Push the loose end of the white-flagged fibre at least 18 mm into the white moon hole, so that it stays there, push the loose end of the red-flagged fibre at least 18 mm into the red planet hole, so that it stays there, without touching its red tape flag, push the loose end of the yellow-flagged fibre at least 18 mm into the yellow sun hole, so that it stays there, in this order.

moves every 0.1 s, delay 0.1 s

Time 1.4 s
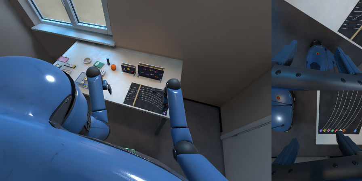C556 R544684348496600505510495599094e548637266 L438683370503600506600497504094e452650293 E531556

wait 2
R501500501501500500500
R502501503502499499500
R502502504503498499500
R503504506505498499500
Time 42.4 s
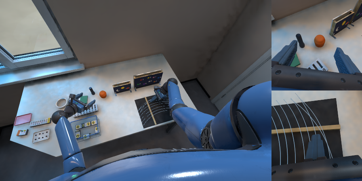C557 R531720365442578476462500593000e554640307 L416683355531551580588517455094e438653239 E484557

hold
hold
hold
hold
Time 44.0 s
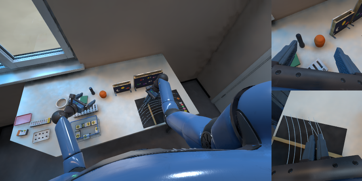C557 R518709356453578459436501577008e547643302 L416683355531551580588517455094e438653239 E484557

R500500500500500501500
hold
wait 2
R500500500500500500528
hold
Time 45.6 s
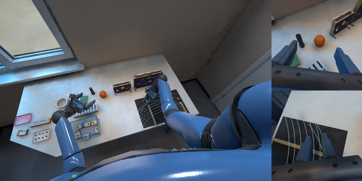C557 R516710355452578459435500576019e546644302 L415683354531551580588517455094e438653239 E484557

R487509491500497500500
R488508491500498500500
R491506493500498500500
R494504496
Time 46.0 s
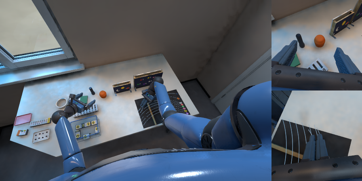C557 R511713351454578457432501573006e544645300 L416683355531551580588517455094e438653239 E484557

hold
hold
R500500499
hold
hold
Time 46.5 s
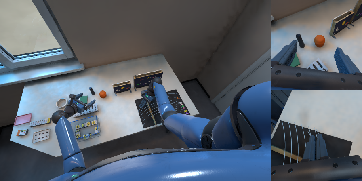C557 R510714350454578457431500573006e543645299 L415683355531551580588517455094e438653239 E484557

hold
R500502500
R500506500
R500509500
R500510500
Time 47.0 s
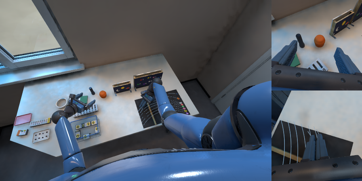C557 R510715350454578456431501573006e543645300 L415683355531551580588517455094e438653239 E484557

R501509500
R501507500
R500504500
hold
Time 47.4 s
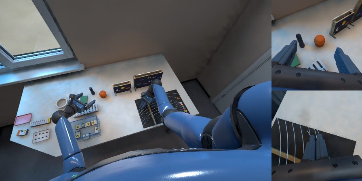C557 R510719350454578456431500573006e543644302 L415683354531551580588517455094e438653239 E484557

hold
R500499500501500500494
hold
hold
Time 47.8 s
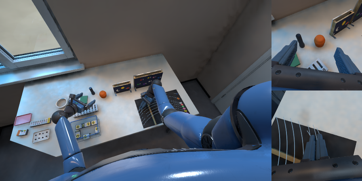C557 R510720350454578457431500573006e543644302 L415683355531551580588517455094e438653239 E484557

hold
hold
hold
hold
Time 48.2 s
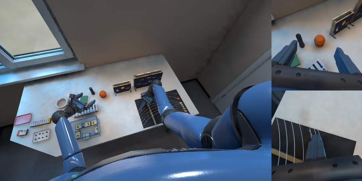C557 R510720350454578457431500573000e543644301 L415683355531551580588517455094e438653239 E484557

hold
R500497500
R500493500
R501487500501500501500
R502481501503500503500
R503476503507501507500
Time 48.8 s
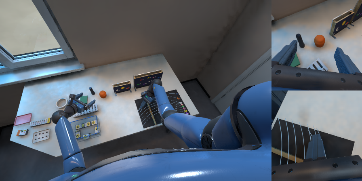C557 R510717350454578458431499573000e544645300 L415683354531551580588517455094e438653239 E484557

R504473503510502509500
R505472504511502510500
R505471505511501511500
R505472504511501511500
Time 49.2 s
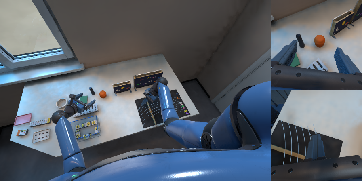C557 R512705352444577470434481573000e546649290 L416683354531551580588517455094e438653239 E484557

R505474504511501510500
R503480503508501508500
R502488502505501506500
R501494501
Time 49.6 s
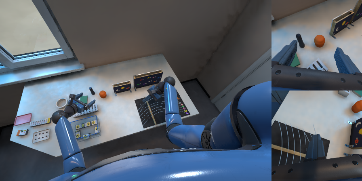C557 R514694353433572482439461569000e548651284 L415683355531551580588517455094e438653239 E484557

hold
hold
hold
R502496502501501501500
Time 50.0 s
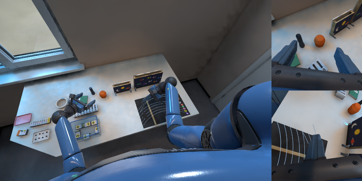C557 R514693354431571484441458569000e549651283 L415683355531551580588517455094e438653239 E484557

R504491505503503502500
R508483508505505503500
R512476511506507504500
R515470514508510506500
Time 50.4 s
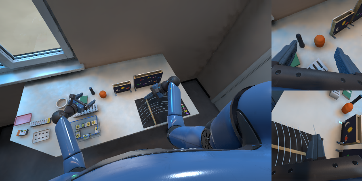C557 R517687356428569492446452570000e549651282 L416683354531551580588517455094e438653239 E484557

R516467517509511506500
R516468517507512505500
R516472515504513504500
R514479513500513503500
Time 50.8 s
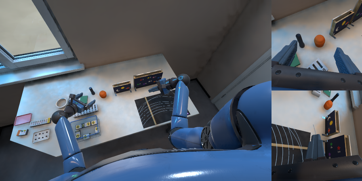C557 R524673364423563513463440571000e551652280 L415683355531551580588517455094e438653239 E484557

R512484513497514501500
R511487512494515500500
R511489511492515499500
R511490510492515499500
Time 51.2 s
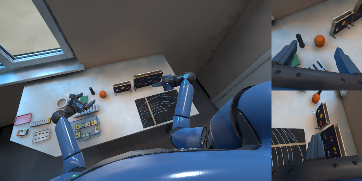C557 R529666369427563525481445581000e552652280 L415683355531551580588517455094e438653239 E484557

R511490510492515499500
R511490510492515499500
R511491510492515499500
R511491510492515499500
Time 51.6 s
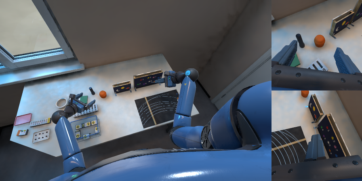C557 R534662374434568533500456590000e553651282 L415683355531551580588517455094e438653239 E484557

R510491510492515499500
R509491509493514499500
R508492507494511500500
R506495504495508500500
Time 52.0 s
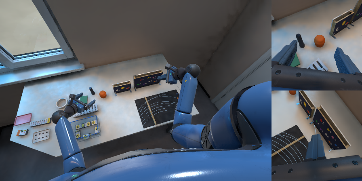C557 R539658378443573539520467592000e554650285 L415683355531551580588517455094e438653239 E484557

R504497503497505499500
hold
hold
hold
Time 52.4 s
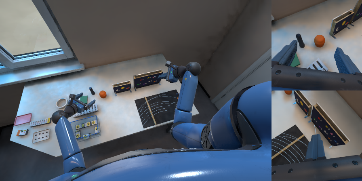C557 R540657379446575539526470592000e554650287 L415683355531551580588517455094e438653239 E484557

hold
hold
hold
hold
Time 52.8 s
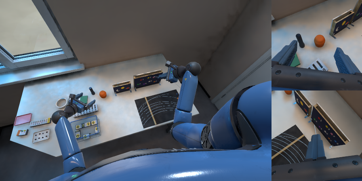C557 R540657379446575539525470592000e554650287 L415683355531551580588517455094e438653239 E484557

hold
hold
hold
hold
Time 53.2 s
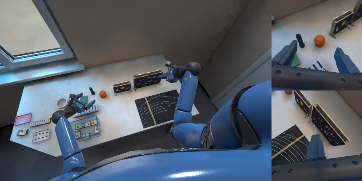C557 R540657379446575539525470592000e554650287 L415683355531551580588517455094e438653239 E484557

hold
hold
R497499499499501501500
R493499498498502502500
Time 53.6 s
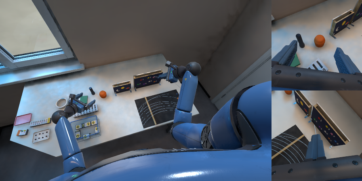C557 R540657379446574539526470592000e554650287 L415683355531551580588517455094e438653239 E484557

R487499497496503504500
R481498496495504506500
R474497495493506507500
R469497493491507509500
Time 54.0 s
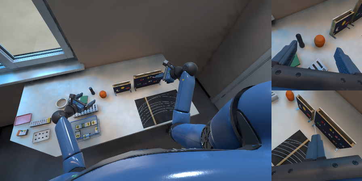C557 R533657377443573537533478592000e553650286 L415683355531551580588517455094e438653239 E484557

R464497492490508510500
R461497492489509511500
R460496492489509512500
R460496491489509512500
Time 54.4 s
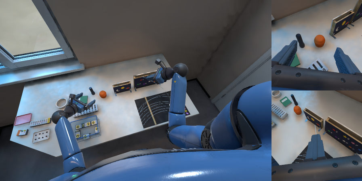C557 R517655374436569534546499589000e549651284 L415683355531551580588517455094e438653239 E484557

R460496491489509511500
R461496492489509511500
R461496492489509512500
R460496492490509512500
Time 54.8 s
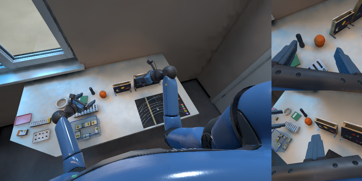C557 R499654371429563532556523579000e546652281 L415683355531551580588517455094e438653239 E484557

R460496492490509512500
R461495493489509512500
R461495493489509511500
R461496492489509511500
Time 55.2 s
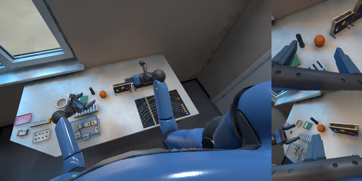C557 R481652368423555533561546565000e543652278 L415683355531551580588517455094e438653239 E484557

R461496492489509512500
R461496493489509512500
R461496493489509511500
R461496493489509511500
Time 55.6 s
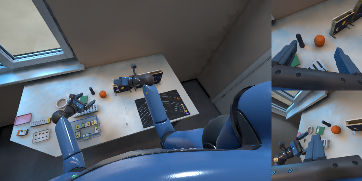C557 R463650364419547535559566547000e541652276 L415683355531551580588517455094e438653239 E484557

R461496493489509512500
R462496493490509511500
R466497494490508510500
R470500495491508509500
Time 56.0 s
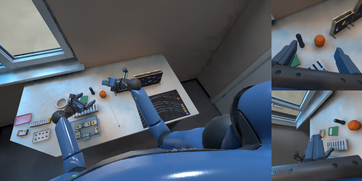C557 R446649361417539539551581527000e537652275 L415683355531551580588517455094e438653239 E484557

R479506498493508507500
R490513502495507504500
R503520505497505500500
R513525508499504497500
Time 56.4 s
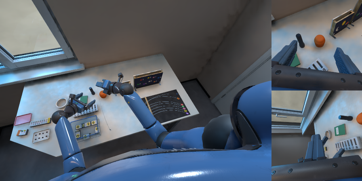C557 R439653361418537544546588513000e535652275 L416683355531551580588517455094e438653239 E484557

R522531511501503494500
R528535512503502492500
R530537512503502492500
R530537513503503492500
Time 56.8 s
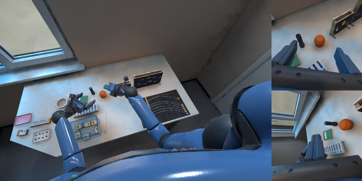C557 R449667366424543548555582513000e538653273 L416683355531551580588517455094e438653239 E484557

R527537511503502492500
R523537509503502492500
R518536507503502493500
R513536505503501493500
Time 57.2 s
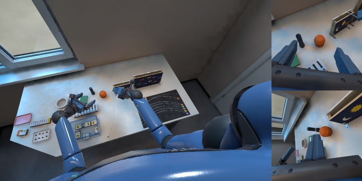C557 R460684371431549553565575515000e541653271 L415683355531551580588517455094e438653239 E484557

R508537502503501494500
R505536500503501495500
R503534500503501496500
R501532501502500496500
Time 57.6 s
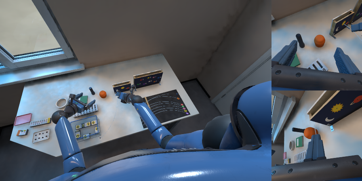C557 R463700372436552556571568517000e541653271 L415683355531551580588517455094e438653239 E484557

R501528502502500497500
R501523504501500497500
R500517504
R499511504501501499500
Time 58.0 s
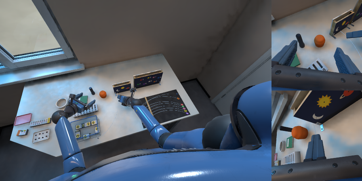C557 R463712373438554557574565519000e538652274 L415683355531551580588517455094e438653239 E484557

R500507503
R499503502500500500500
hold
hold
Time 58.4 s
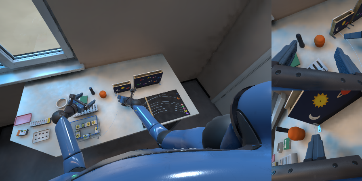C557 R463715374439554558574564519000e537652277 L416683355531551580588517455094e438653239 E484557

hold
R500500501
R500499503
R500499505
R500500505
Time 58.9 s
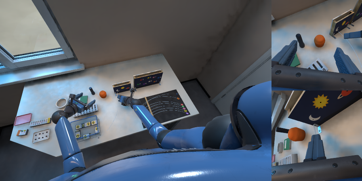C557 R463714375439554558574564519000e536652278 L415683355531551580588517455094e438653239 E484557

R500500505
R500499505
R499499505
R499499505
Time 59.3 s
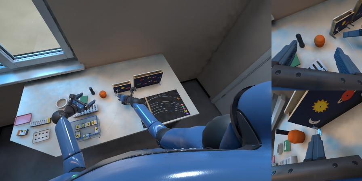C557 R463714377439554558574564519000e536651279 L416683354531551580588517455094e438653239 E484557

R499499505
R498499505
R498499507
R498499508
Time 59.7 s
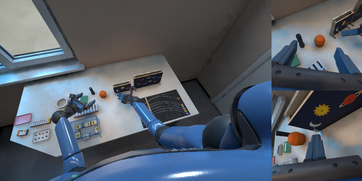C557 R462714380439554558574564519000e534650282 L415683355531551580588517455094e438653239 E484557

R497500507503499501500
R498500506506498502500
R500501505508497502500
R500502503509497502500
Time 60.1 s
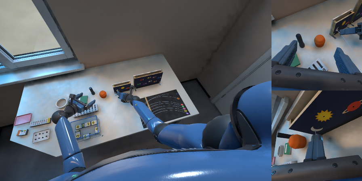C557 R461714383436549559572564524000e533649285 L416683354531551580588517455094e438653239 E484557

R500501503507498502500
R500500503504499501500
hold
hold
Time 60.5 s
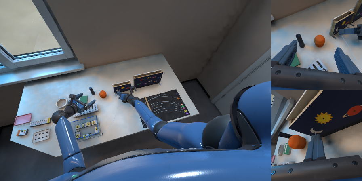C557 R461715384434543562570563532000e532648287 L415683355531551580588517455094e438653239 E484557

hold
hold
hold
hold
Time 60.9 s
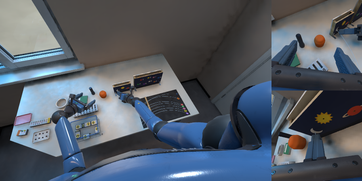C557 R461715384434543562570563532000e532648288 L415683355531551580588517455094e438653239 E484557

hold
hold
hold
hold
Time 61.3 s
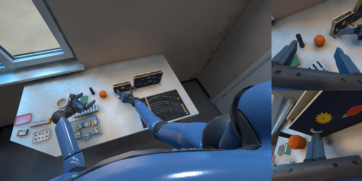C557 R461715384434543562570563532000e532648288 L415683355531551580588517455094e438653239 E484557

hold
hold
hold
hold
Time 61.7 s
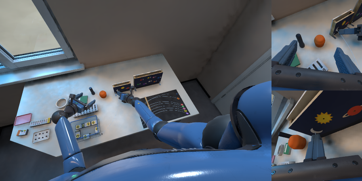C557 R461715384434543562570563532000e532648287 L415683355531551580588517455094e438653239 E484557

R500499501500500500512
hold
hold
hold
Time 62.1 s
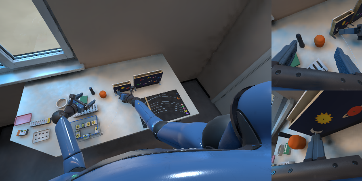C557 R461715384434543562571563532000e532648288 L415683355531551580588517455094e438653239 E484557

hold
hold
R500500499
R502498498
R506494496
